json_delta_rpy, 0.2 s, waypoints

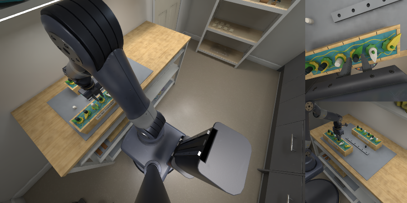R 437 26 123, 0 0 -100, 0 -100 0, 29. Base. Camera -22 101 674, 27 -39 -88, -82 -57 0

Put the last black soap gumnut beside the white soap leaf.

{"arm": {"position": {"x": 8.8, "y": -8.0, "z": 32.6}, "rotation": {"roll": -0.2, "pitch": -0.7, "yaw": -0.5}}, "base": {"forward": -0.1, "left": 0.0, "turn_left": 0.0}}
